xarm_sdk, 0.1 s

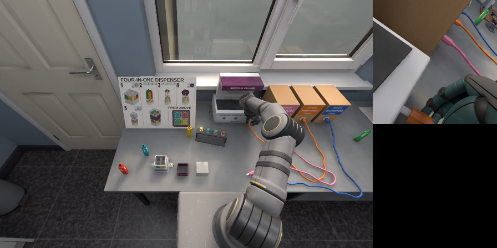R 585 -212 50, 16 13 -98, -16 -97 -16, 9, tips 12 26 104, 21 48 105, 6 47 106. Base. Head 0 52. Camera 15 158 772, 61 0 -79, 0 -100 0
arm.set_servo_cartesian([585.2, -212.0, 50.2, -170.7, -7.5, -10.6])
arm.set_gripper_position(99)
arm.move_thumb(11.9, 25.9, 104.4)
arm.move_index(21.3, 48.2, 105.4)
arm.move_middle(5.9, 47.4, 105.6)
base.move(0.0, 0.0, 0.0)
head.move(0.1, 52.0)

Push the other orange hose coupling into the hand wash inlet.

arm.set_servo_cartesian([593.3, -212.0, 49.9, -170.8, -7.7, -10.6])
arm.set_gripper_position(0)
arm.move_thumb(14.9, 50.0, 95.3)
arm.move_index(18.1, 36.3, 100.7)
arm.move_middle(4.5, 35.8, 99.8)
